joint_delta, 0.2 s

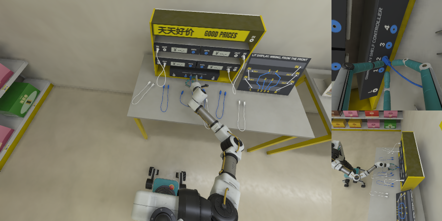R joints 66 27 -68 78 16 -44 -107, 924 -105 60, 86 17 -48, -51 23 -83, 24, tips 0 -15 198, 17 11 199, -17 11 199. Torso joints 256. Base. Camera 150 3 960, 45 7 -89, 14 -99 0

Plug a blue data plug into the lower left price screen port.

R504511492601485362528519t500489501i508504501m492503501 B500500500
